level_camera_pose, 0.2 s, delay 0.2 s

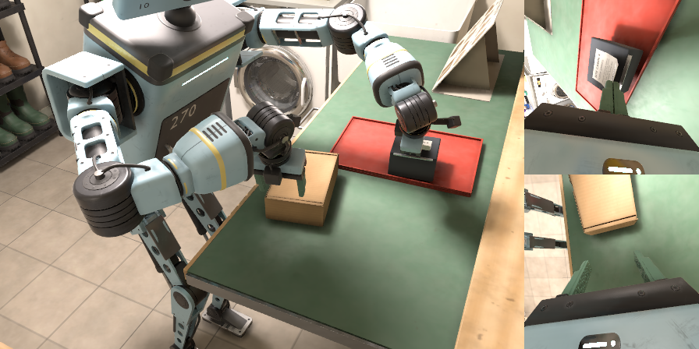R 9 666 860, 10 94 32, 96 0 -28, 76. L 351 704 1073, 23 77 60, -28 64 -72, 0. Base. Camera 1662, -3 59 81, 100 5 0
R502666465510594532596500472076 L588676518523577560472564428000 B500500500

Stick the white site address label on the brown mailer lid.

L589663522522577560472564428000
